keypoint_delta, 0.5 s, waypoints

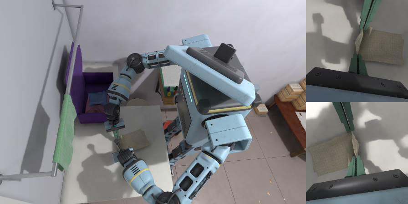R -81 1087 454, 16 89 -42, -94 0 -35, 2. L -45 1086 358, -16 89 42, 93 0 36, 2. Base. Camera 1139, 11 82 56, 99 -13 0

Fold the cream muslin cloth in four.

R529460509498500500506500504 L529460510498500498506500502 B500500500
